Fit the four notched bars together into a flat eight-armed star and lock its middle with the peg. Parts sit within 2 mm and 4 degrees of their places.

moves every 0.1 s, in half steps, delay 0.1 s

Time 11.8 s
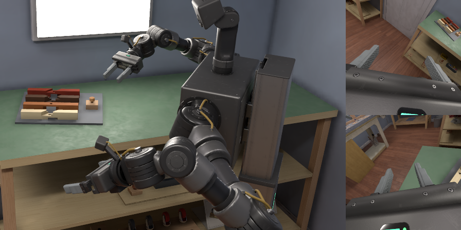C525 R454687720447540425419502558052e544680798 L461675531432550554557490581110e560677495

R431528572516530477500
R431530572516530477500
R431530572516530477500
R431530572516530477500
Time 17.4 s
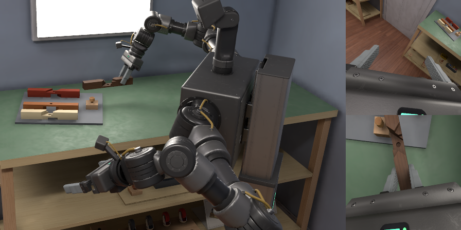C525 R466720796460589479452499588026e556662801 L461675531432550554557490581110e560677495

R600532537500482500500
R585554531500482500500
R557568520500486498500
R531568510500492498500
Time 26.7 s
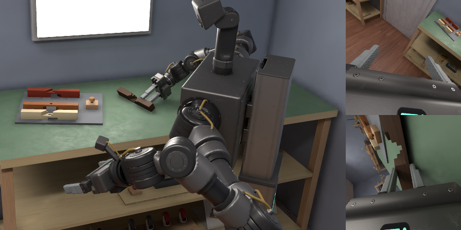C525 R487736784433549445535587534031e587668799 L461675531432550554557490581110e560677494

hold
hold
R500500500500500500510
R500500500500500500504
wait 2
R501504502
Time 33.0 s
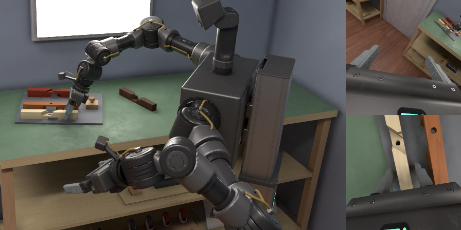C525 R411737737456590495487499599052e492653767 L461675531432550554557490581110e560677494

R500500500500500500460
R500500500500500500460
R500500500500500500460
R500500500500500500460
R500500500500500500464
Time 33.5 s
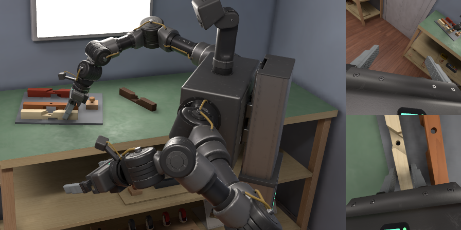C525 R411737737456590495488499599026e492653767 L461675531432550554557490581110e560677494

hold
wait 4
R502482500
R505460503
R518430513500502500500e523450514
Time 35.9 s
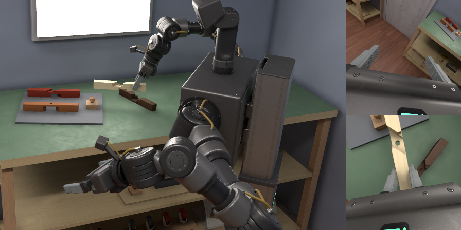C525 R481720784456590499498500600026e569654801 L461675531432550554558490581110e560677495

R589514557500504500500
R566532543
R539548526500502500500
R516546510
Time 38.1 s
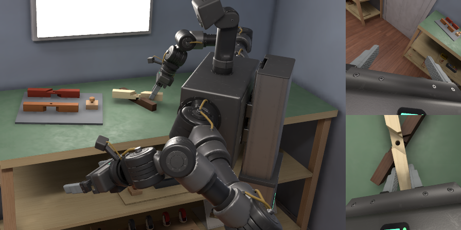C525 R495735793457590500500500600026e585664800 L461675531432550554557490581110e560677495

R500510500
R500510500
R500510500
R500510500
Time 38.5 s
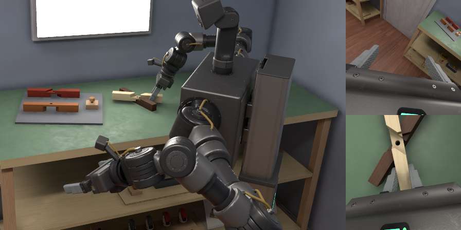C525 R495737793457590500500500600026e584665800 L461675531432550554557490581110e560677495

R500510500
R500510500
R500508500
hold
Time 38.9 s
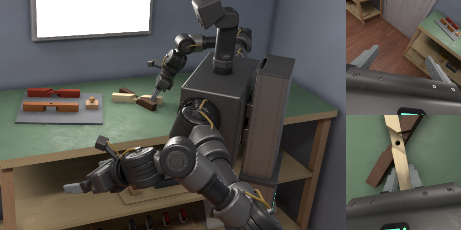C525 R494739793456590500500500600026e584665800 L461675531432550554557490581110e560677495

hold
hold
R500502500500500500510
hold
hold
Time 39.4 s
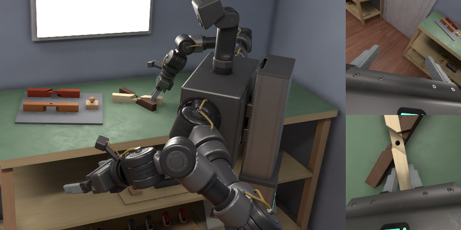C525 R495739793456590500500500600034e584665800 L461675531432550554557490581110e560677495

R500500500
hold
hold
R500482500
R498460500
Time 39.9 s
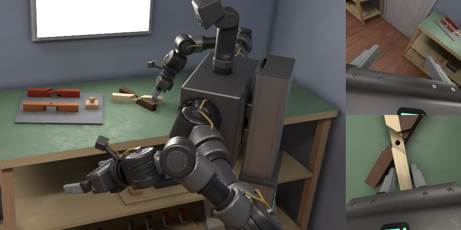C525 R495738793456590500500500600036e585665800 L461675531432550554557490581110e560677495

R492430500
R478412499500498500516
R445422499
R414448497500496500500e413444510
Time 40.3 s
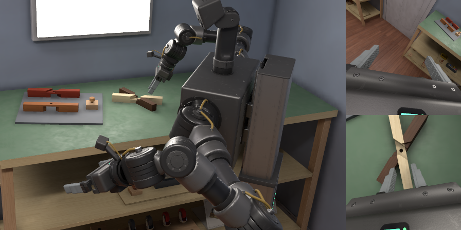C525 R488723793456590500499500600044e581661800 L461675531432549554557490581110e560677495

R391476498
R386490501500496500500
R385500498500494500500
R385500498
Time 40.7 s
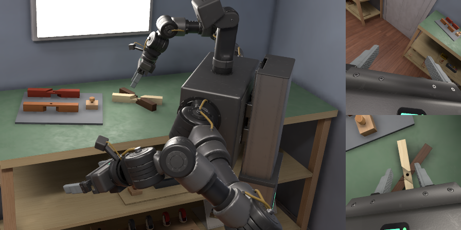C525 R468721792456590498496500600052e559651801 L461675531432550554557490581110e560677495

R383500498500496502500
R386500497500496502500e389476475
R386500497500494502500e390482469
R385500498
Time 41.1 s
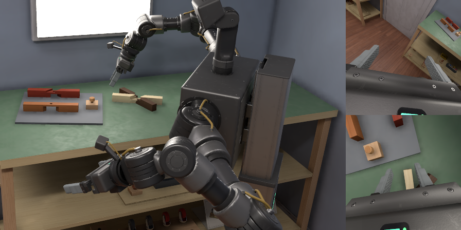C525 R445720792456590496493501600052e536646796 L461675531432550554557490581110e560677494

R385502498501496502500
R383502498501496502500
R385502498500496500500
R385502498500496500500
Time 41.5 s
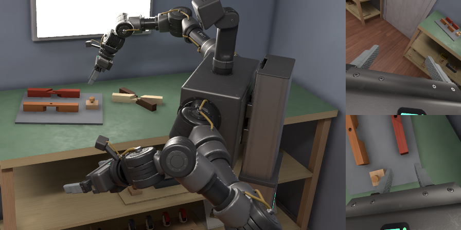C525 R423721791456590495490501600052e514647785 L461675531432550554557490581110e560677494

R393508498501496502500
R410516498
R442526500
R475528502500498500500
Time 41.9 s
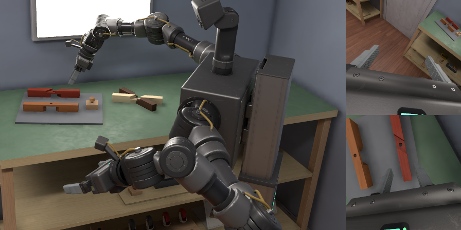C525 R404723790455589494488500599052e494652769 L461675531432550554557490581110e560677494

R495522503500500500500
hold
hold
hold
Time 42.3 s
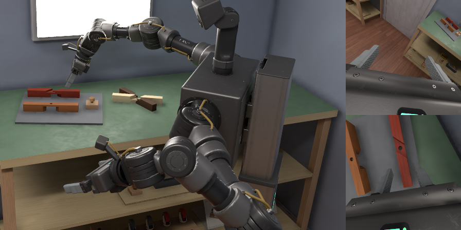C525 R404726790455589494488500599052e493654768 L461675531432550554557490581110e560677494

hold
R502514500
R502528500
R502544500
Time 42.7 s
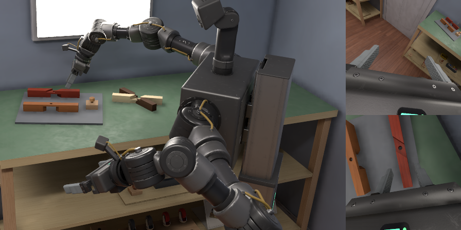C525 R404728790456589494488500599052e493656769 L461675531432550554557490581110e560677494

R500550500
R500546500502498500500
R500530500
hold
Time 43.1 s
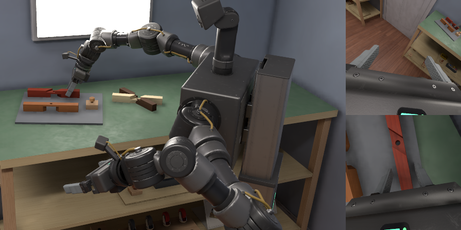C525 R404737790456589495487500599052e493661769 L461675531432550554557490581110e560677494

R500504500
hold
R502500500500500500460
R502500500500500500460
R500498500500500500460
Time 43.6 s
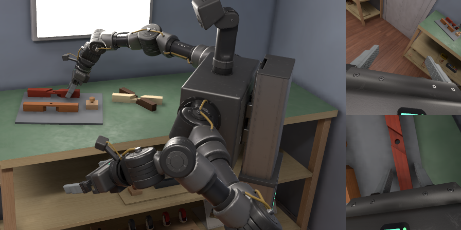C525 R404737790455589495487499599052e493661769 L461675531432550554557490581110e560677494

R500500500500500500460
R500500500500500500465
hold
hold
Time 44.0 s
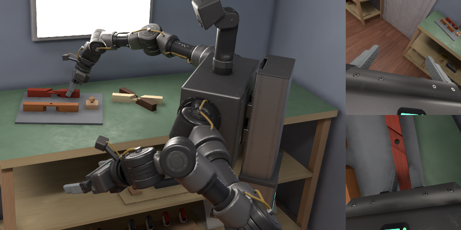C525 R404737790455589495487500599026e493661769 L461675531432550554557490581110e560677494

hold
R502482500
R504462501500498500500
R520430503500492502500
R542416504500484502500
R572426509500478502500
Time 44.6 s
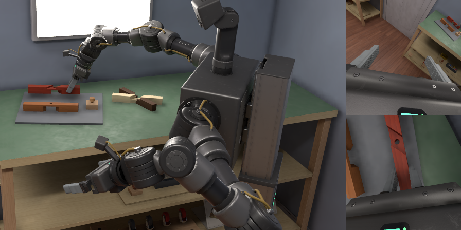C525 R406728791455589493484499599026e498653774 L461675531432550554557490581110e560677494

R598450514498476500500
R611478517498476500500
R617492517498476500500
R618500515500476500500
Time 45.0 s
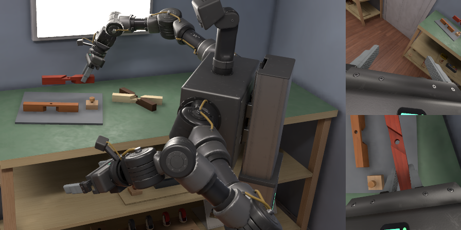C525 R425720794457589486469499595026e518646788 L461675531432550554557490581110e560677494

R618500515500476500500e606488547
R618500515498476500500e603500540
R619500517498476500500e604512536
R617500519500476500500
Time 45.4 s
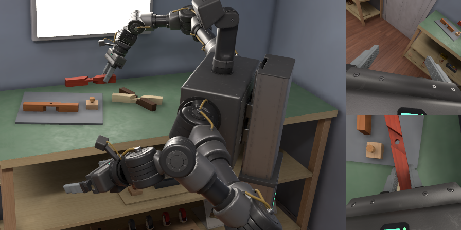C525 R448720797460589480454499589026e539646797 L461675531432550554557490581110e560677495

R617500517500476500500
R616500514500476500500
R616500514498476500500
R614506516499476498500
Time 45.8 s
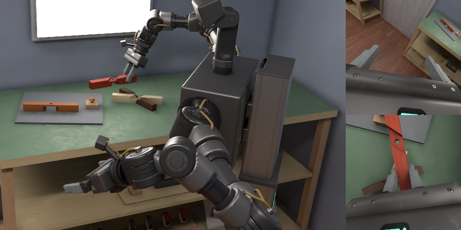C525 R471720801463589474440499580026e558650800 L461675531432550554557490581110e560677495

R605516516500478498500
R579534513500484500500
R546548507500490500500
R518546502
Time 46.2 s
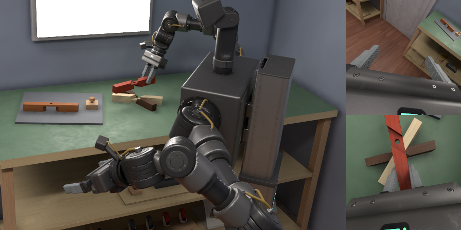C525 R489724804467589469430499572026e569655801 L461675531432549554557490581110e560677495

R504532499
R500514498
R502504500
R502500500
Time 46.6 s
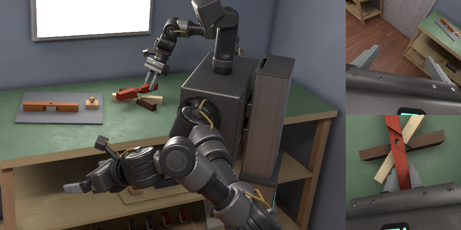C525 R490730804468589469429499571026e569656801 L461675531432550554557490581110e560677495

hold
hold
hold
R500502500
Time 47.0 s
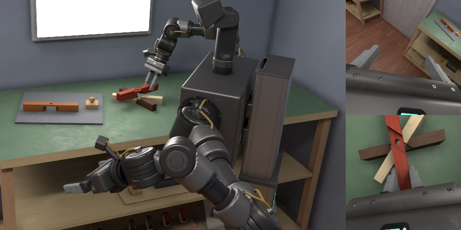C525 R490730804468589469429499571026e569656801 L461675531432550554557490581110e560677495

R500504500
R500508500
R500510498
R500512498
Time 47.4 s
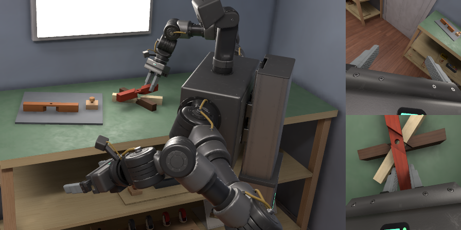C525 R490732804468589469429499571026e569657801 L461675531432550554557490581110e560677495

R500510500e496512499
R500510500
R500510500
R500510500
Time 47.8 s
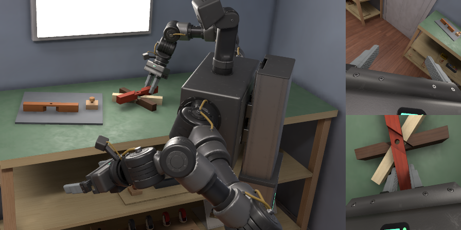C525 R490734804468589469429499571026e569658802 L461675531432550554557490581110e560677494

R500510500
R500510498
R500510500
R500510500
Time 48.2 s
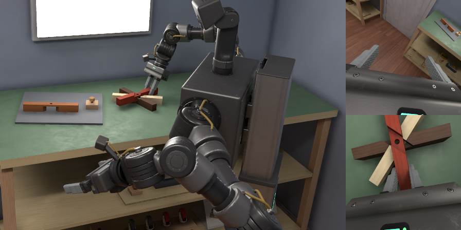C525 R490736804468589469430499571026e569659802 L461675531432550554557490581110e560677494

R500510500
R500510500
R500510500
R500510500
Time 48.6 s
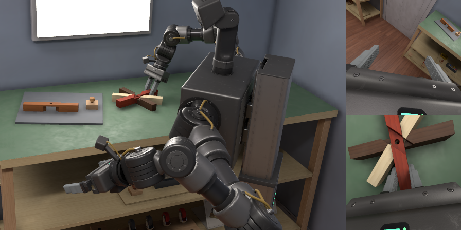C525 R490738804468589469429499571026e568659802 L461675531432550554557490581110e560677494

R500508500
hold
hold
R500502500500500500510
hold
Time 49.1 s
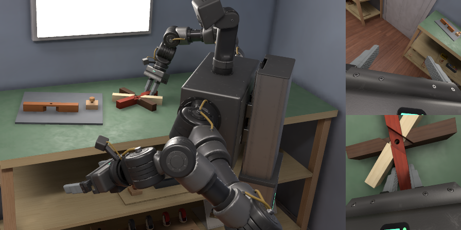C525 R490739804468589469429499571026e568660802 L461675531432550554557490581110e560677494

hold
R500500500
hold
hold
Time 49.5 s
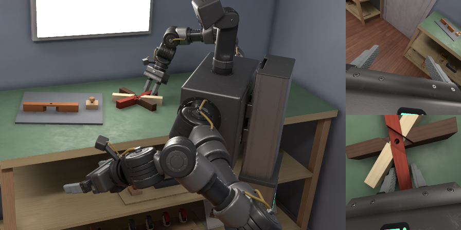C525 R490739804468589469429499571036e568660802 L461675531432550554557490581110e560677494

hold
R500482500
R498458500
R491426494500504500500
R479410486498508500516
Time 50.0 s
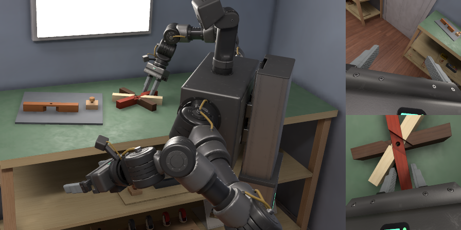C525 R490732803467589469430499572036e569658802 L461675531432550554557490581110e560677494

R448422469500514500500
R419452453500520498500
R401480443500522498500
R395494439498524500500
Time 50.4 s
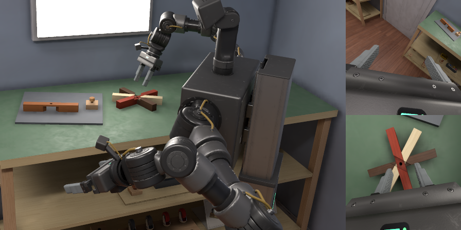C525 R476721795464590473439500580052e561653801 L461675531432550554557490581110e560677494

R395500439500524500500
R395498439500524500500e411478486
R395500439500524500500
R395500439500524502500
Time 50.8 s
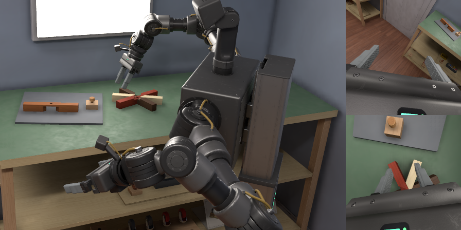C525 R456720783461590479453500588052e544650798 L461675531432550554557490581110e560677494

R395500439500524502500
R394498439500524502500
R397500442500522500500
R395500439500522500500
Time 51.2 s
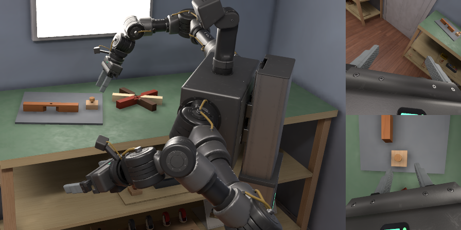C525 R433721769458590486470501595052e524648791 L461675531432550554557490581110e560677494

R395500439500524500500
R399500440502524500500
R404506446502522500500
R417514453502516500500
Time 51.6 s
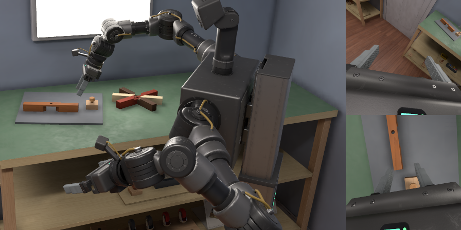C525 R415721758457590492483500599052e504648778 L461675531432550554557490581110e560677494

R448522471500510500500
R476526488
R498520501
hold
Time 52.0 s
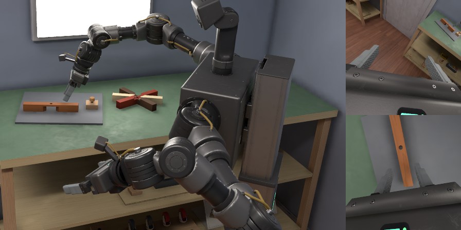C525 R408726754457590494488501599052e497651772 L461675531432550554557490581110e560677494

hold
hold
R500510500502500500500
R500524500e498508500
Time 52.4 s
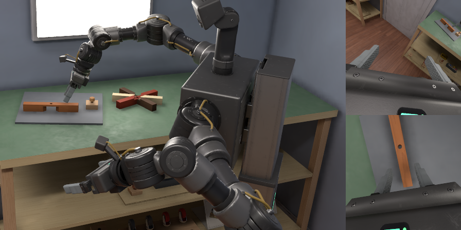C525 R408726754456590495488500599052e497652773 L461675531432550554557490581110e560677494

R502544500e496516499
R500550500
R500546500
R500530500
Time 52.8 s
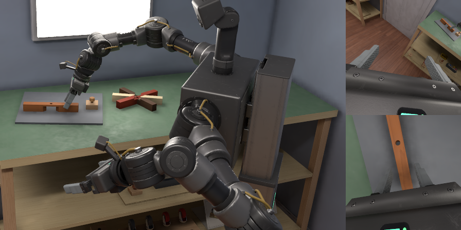C525 R408735754457590495488500599052e496656772 L461675531432550554557490581110e560677495

R502514500
hold
hold
R500498500500500500460
R500500500500500500460
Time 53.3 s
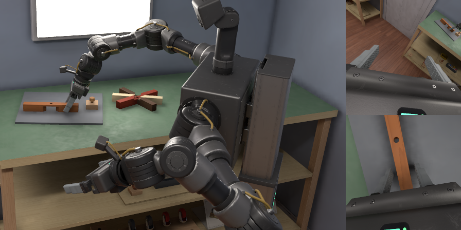C525 R409737754456590495488500599052e496657772 L461675531432550554557490581110e560677495

R500500500500500500460
R500500500500500500460
hold
hold
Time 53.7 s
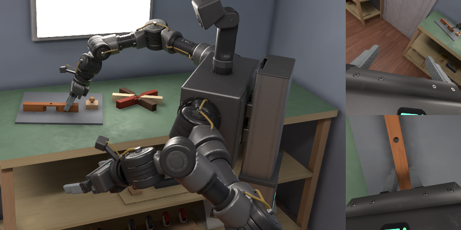C525 R409737754456590495488500599026e496657772 L461675531432550554557490581110e560677495

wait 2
R500480502500502500500
R503460503500508500500
R511440505500522502500
R523436508500534500500
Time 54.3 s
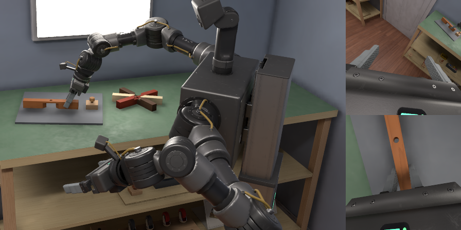C525 R409731755456590498494500600026e497653773 L461675531432550554557490581110e560677495

R534440514500540500500
R545452517500540500500
R556468522500542500500
R562478524500542500500
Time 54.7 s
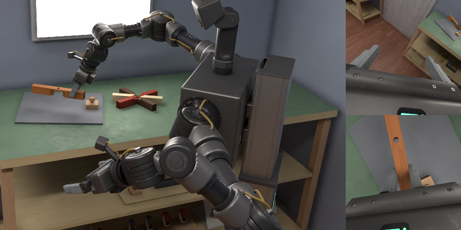C525 R419720759457590511526500597026e502647776 L461675531432550554557490581110e560677495

R567490523500542500500
R568496523500542500500e525486516
R568500523500542500500e520474509
R568500523500542498500e518460502
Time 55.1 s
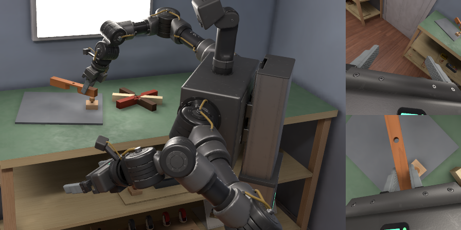C525 R431719763461590522549500587026e507644780 L461675531432550554557490581110e560677495

R571500522500544498500e514452495
R571500522500542500500e516454496
R571500522500542500500e514460495
R571500522500542500500e512460493
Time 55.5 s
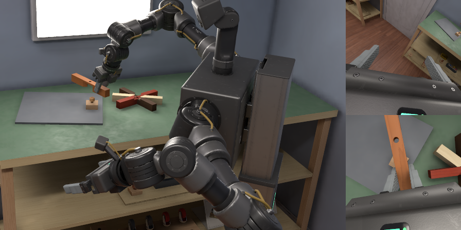C525 R444719767469590532572500569026e510635779 L461675531432550554557490581110e560677495

R571500522500544498500e510470494
R571500522500544498500e510472494
R571500522500542500500e512472495
R571500522500542500500e515474498
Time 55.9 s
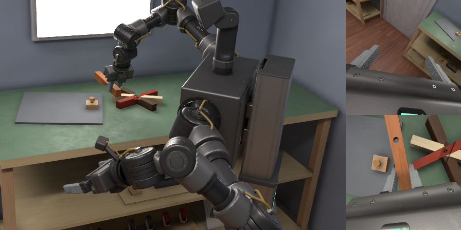C525 R458719772480590540589500545026e513629778 L461675531432550554557490581110e560677495

R571500520500542500500e514472495
R571500520500542498500e513476497
R567506519500542500500e512488501
R562516517500540500500
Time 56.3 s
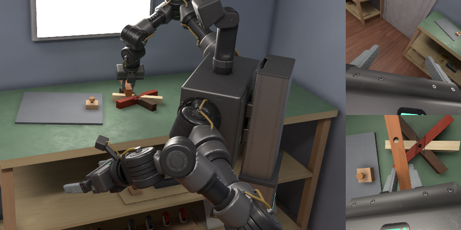C525 R472720776492590543598500518026e516625778 L461675531432550554557490581110e560677495

R549534512500532500500
R533546508500524498500
R516546504
R504532501
